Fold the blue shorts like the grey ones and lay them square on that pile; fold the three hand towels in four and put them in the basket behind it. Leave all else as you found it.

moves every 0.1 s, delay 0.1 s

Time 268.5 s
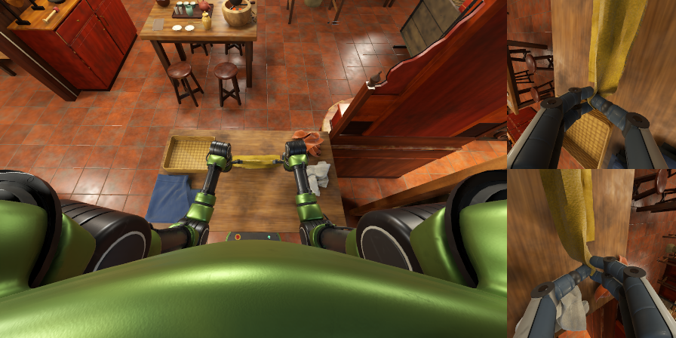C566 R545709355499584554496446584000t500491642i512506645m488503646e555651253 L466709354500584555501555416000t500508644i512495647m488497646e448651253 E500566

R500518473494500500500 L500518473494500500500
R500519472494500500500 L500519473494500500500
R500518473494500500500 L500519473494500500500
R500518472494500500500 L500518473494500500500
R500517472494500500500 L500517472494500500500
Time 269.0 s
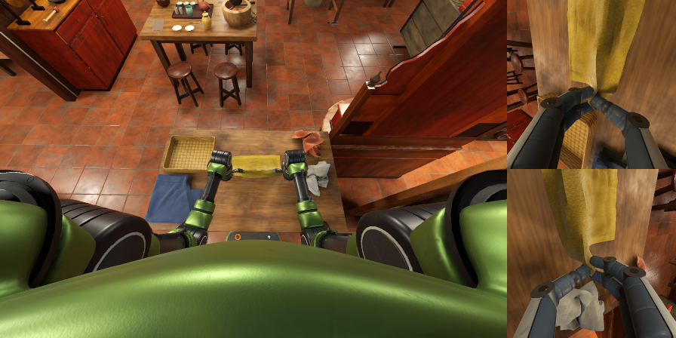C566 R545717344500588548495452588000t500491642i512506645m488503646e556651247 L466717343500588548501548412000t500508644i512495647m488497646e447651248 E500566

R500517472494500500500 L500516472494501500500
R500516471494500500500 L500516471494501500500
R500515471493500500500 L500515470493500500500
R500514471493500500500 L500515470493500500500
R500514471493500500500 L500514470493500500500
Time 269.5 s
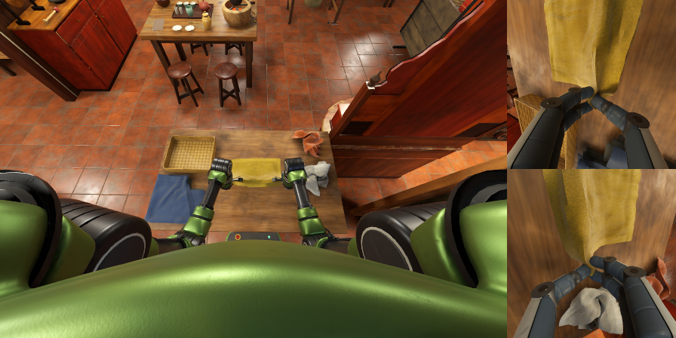C566 R545725331500592539495461592000t500491642i512506645m488503646e557651241 L466725330500592539501539408000t500508644i512495647m488497646e445651242 E500566

R500514471493500500500 L500514470493500500500
R501514470493501500500 L500513471493500499500
R501514469493501500500 L500514470493500499500
R500513470493500500500 L500513471493500500500
R500511474494500500500 L500511475494500500500
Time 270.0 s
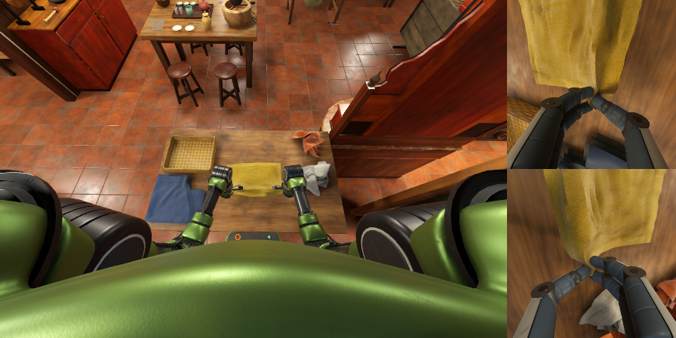C566 R546731319500595530496470595000t500491642i512506645m488503646e558651236 L466731318500595530501530405000t500508644i512495647m488497646e444651237 E500566

R500509480495500500500i500478488 L500509480495500500500
R500505488 L500505487
R500502494498500500500
hold
hold
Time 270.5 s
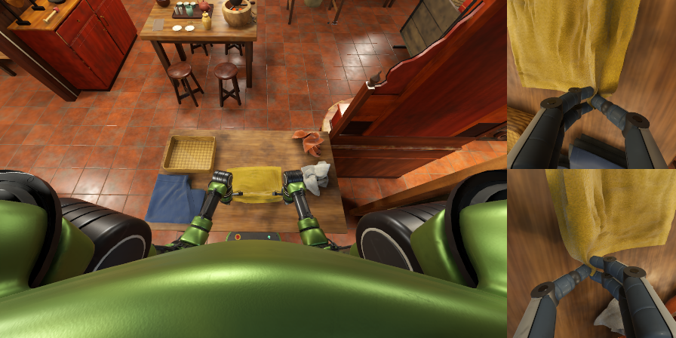C566 R546734313500597524496476597000t500491642i512506645m488503646e558651235 L466734312500597525501525403000t500508644i512495647m488497646e443651236 E500566

hold
hold
R500501498498500500500 L500502498498500500500
R499504497496500500500 L500504497496500500500
R499508495493500500500 L499508496493500500500
R499510494491500500500 L499510495490500501500
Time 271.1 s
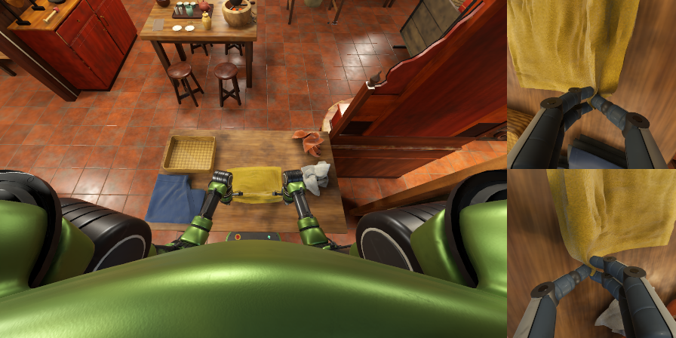C566 R546734313500597522496478597000t500491642i512506645m488503646e558651236 L466735312500597523501523403000t500508644i512495647m488497646e443651237 E500566

R499512494490500500500 L499512494489500501500
R499512494489500500500 L499512494489500501500
R499513495490500500500 L499513494490500500500
R499513495491500500500 L499513495491500500500
R499511496493500500500 L499512496493500500500
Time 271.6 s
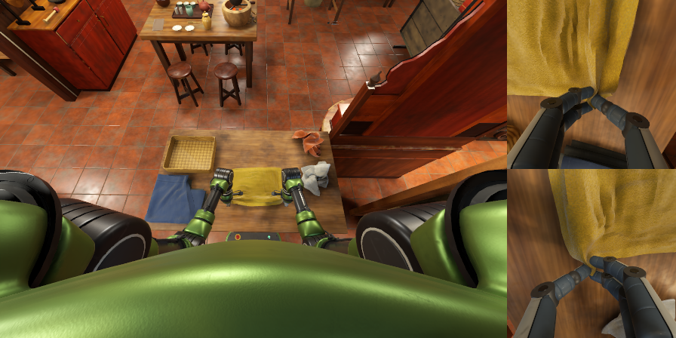C566 R545739310500600509495491600000t500491642i512506645m488503646e556651243 L466739309500600509501509400000t500508644i512495647m488497646e446651244 E500566

R499509497495500500500 L499509497495500500500
hold
L500502499
hold
hold
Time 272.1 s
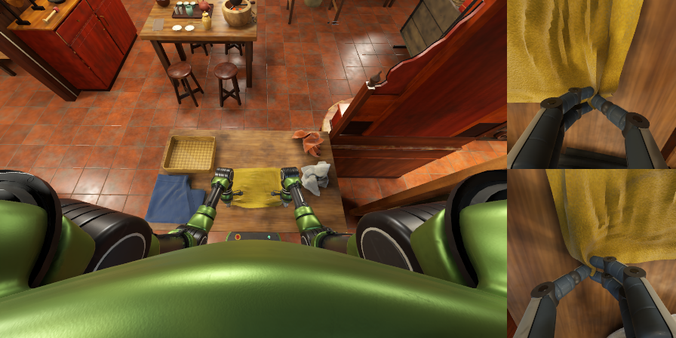C566 R545743309500600502495498600000t500491642i512506645m488503646e556651248 L466743308500600502501502400000t500508644i512495647m488497646e447651248 E500566

hold
R500500500 L500501499
R500502500 L500502499
R500504500 L500504499
R500505499 L499505499
R500505499 L499505499
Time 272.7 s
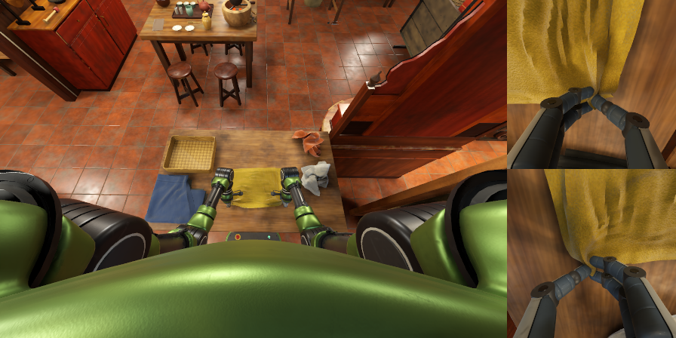C566 R545744309500600502495498600000t500491642i512506645m488503646e556651248 L466744308500600502501502400000t500508644i512495647m488497646e447651249 E500566

R500505498 L500505499
R500505499 L500505499
R500505499 L500505499
R500498499 L500499499
hold
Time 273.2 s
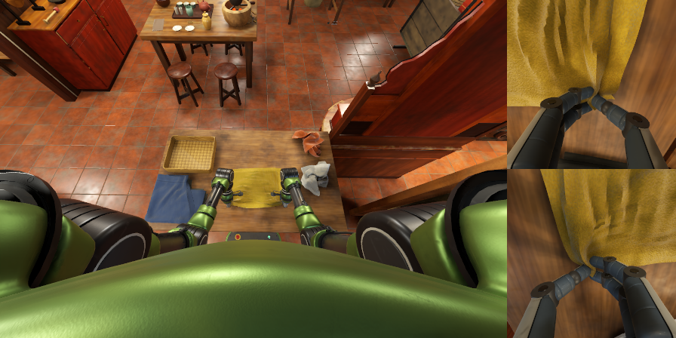C566 R545746309500600502495498600000t500491642i512506645m488503646e555651249 L465745308500600502501502400000t500508644i512495646m488497646e447651250 E500566

hold
hold
hold
hold
R500500499
hold
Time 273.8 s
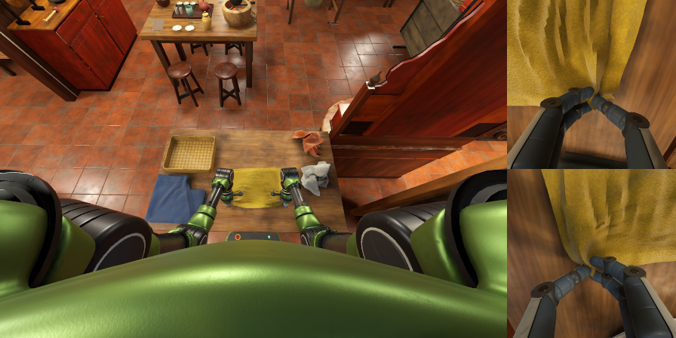C566 R545745309500600502495498600000t500491642i512506645m488503646e556651249 L466745308500600502501502400000t500508644i512495646m488497646e447651249 E500566

R500501500
L500501500
hold
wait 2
R500500498t500522487i500482491m500480488 L500501499t500474484i500521488m500521488
R500500497t500505497i500499498m500499496 L500501498t500494495i500502496m500501496
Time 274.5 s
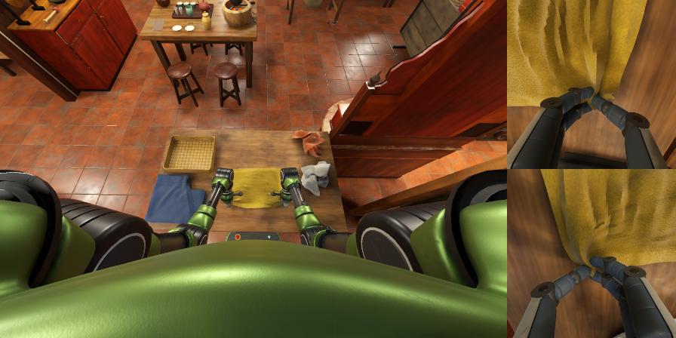C566 R545745309500600502495498600000t500491642i512506645m488503646e556651249 L466745308500600502501502400000t500508644i512495646m488497646e447651250 E500566

R500500496t500483502i500520501m500521500 L500500496t500517501i500480500m500478500
R500500496t500474503i500527502m500525501 L500500495t500526502i500475501m500471501
R500500496t500471503i500528501m500530500 L500500495t500530503i500471501m500469501
R500500496t500483502i500523501m500519501 L500500496t500520501m500481500
R500500495t500490501i500517500m500509500 L500500495t500513500i500486499m500488500
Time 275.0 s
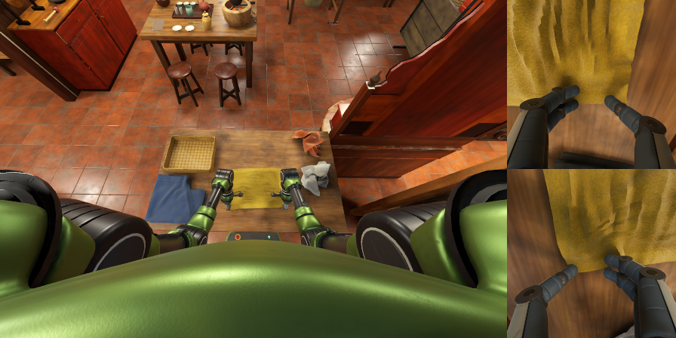C566 R545745308500600502495498600044t500468645i512530646m488529647e556651248 L466745307500600502501502400043t500531645i512471647m488471647e447651248 E500566

R500500495i500512500m500501500 L500500496i500491499m500493500
R500500496t500498500i500505500 L500500495t500503500i500497500m500499500
R500501496t500508499i500492500m500495499 L500501496t500492499i500507500m500507500
R500501496t500519496i500482499m500488498 L500501495t500481496i500517498m500515498
R500501495t500502500i500497501m500500501 L500500496t500470491i500525495m500523495
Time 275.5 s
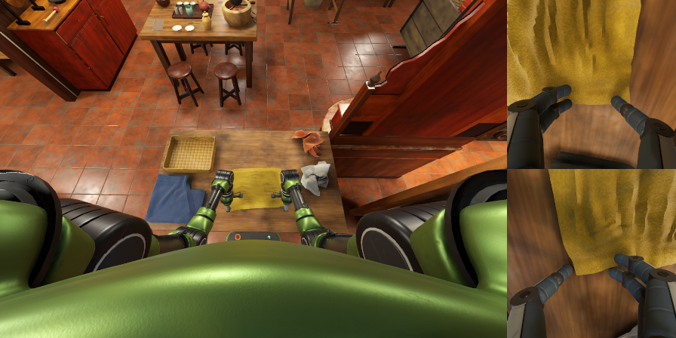C566 R545745307500600502495498600052t500466645i512538646m488532646e556651247 L466745306500600502501502400052t500535645i512465646m488466646e446651247 E500566

R500501495t500502500i500498500m500498500 L500500496t500474492i500522495m500521495
R500501495t500509498i500493499m500491499 L500500496t500486497i500513498m500513498
R500501496t500517496i500488498m500486497 L500501495t500499503i500504501m500504501
R500501495t500511497i500491499m500491498 L500501495t500504504i500500502m500502501
R500500495t500503500m500496500 L499501495t500504504i500499502m500501501
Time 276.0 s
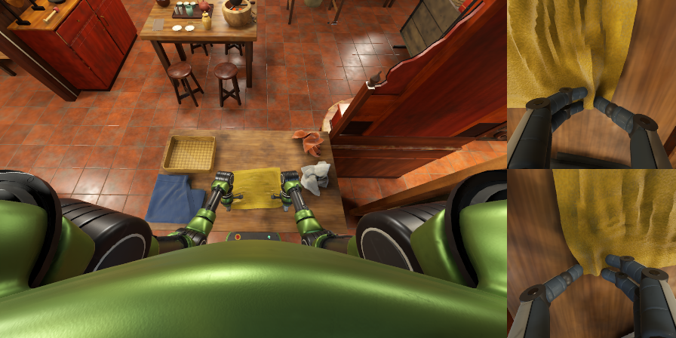C566 R545746305500600502495498600023t500482642i512526645m488519645e556651245 L466746304500600502501502400010t500512641i512486643m488483644e446651246 E500566

R500500495t500499502i500499501 L499501495t500503503
R500501496t500497502i500500501m500501501 L500501495t500503502i500498501m500500501
R500501496t500498502m500501501 L500501495i500499501
R500501496t500498501i500500501
Rt500498501 L500501497t500503501i500499501
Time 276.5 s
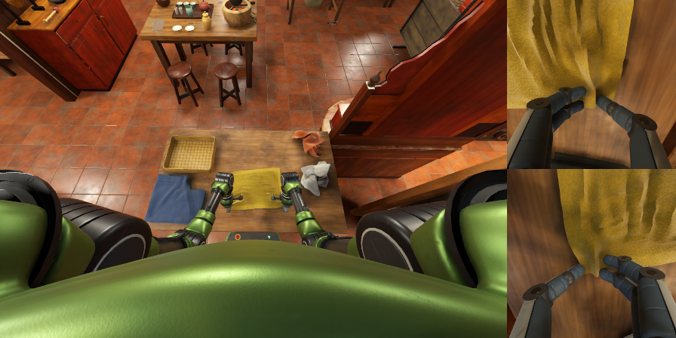C566 R545746304500600502496498600023t500481644i512525645m488519646e556651244 L466746303500600502501502400015t500515644i512484645m488482646e446651244 E500566

Ri500500501 Lm500500501
Rt500498501 Li500499501
L499500498
Rm500501501 Lt500503501
R500501498
L500501499
hold
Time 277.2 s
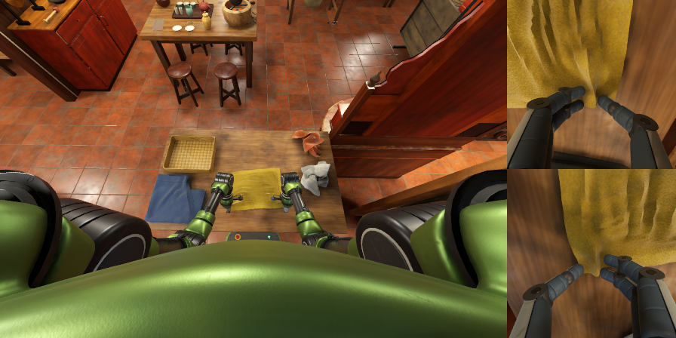C566 R545746303500600502496498600026t500480645i512526646m488520647e556651243 L466745302500600502501502400018t500518644i512483646m488482647e445651244 E500566

Rm500499500
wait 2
R500501497 L500501497
R500501496 L500501496
R500501495 L500501495
R500501494 L500501495
R500501494 L500501495
R500501494 L500501495
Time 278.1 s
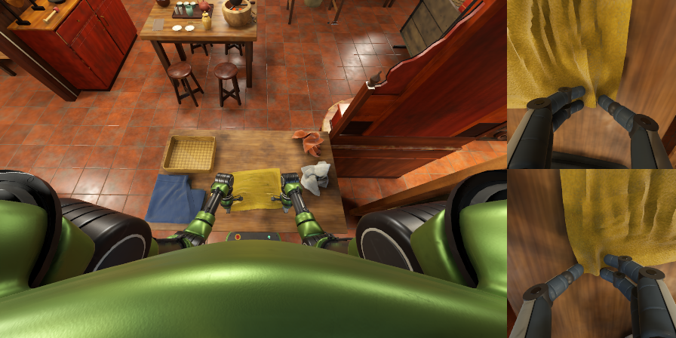C566 R545746303500600502496498600026t500480645i512526646m488519647e557651242 L466745302500600502501502400018t500518644i512483646m488482647e445651243 E500566

R500501495 L500501494499500500500
R500501495 L499501494
R500501495 L499501494
R500501495 L499501495
L500501496
